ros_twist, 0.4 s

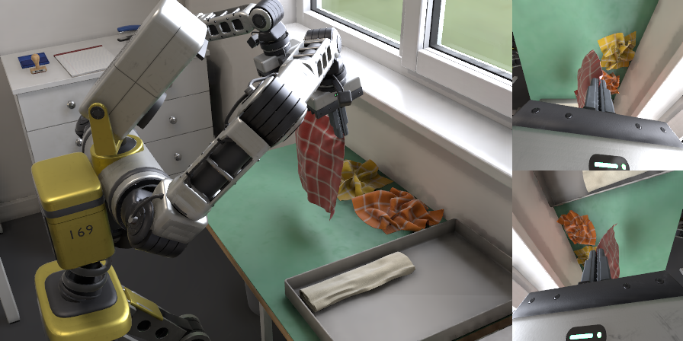R 489 -111 296, 26 6 -96, -97 0 -26, 2. L 488 104 299, 25 -5 -97, 97 0 25, 2. Base. Camera -143 -1078 875, 35 79 -50, 90 -43 -5

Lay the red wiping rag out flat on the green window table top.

right_twist: {linear: {x: 0.062, y: -0.003, z: -0.030}, angular: {x: 0.00, y: 0.00, z: 0.00}}
right_gripper: {position: 0.004}
left_twist: {linear: {x: 0.061, y: 0.002, z: -0.031}, angular: {x: 0.00, y: 0.00, z: 0.00}}
left_gripper: {position: 0.000}
cmd_vel: {linear: {x: 0.000, y: 0.000}, angular: {z: 0.000}}
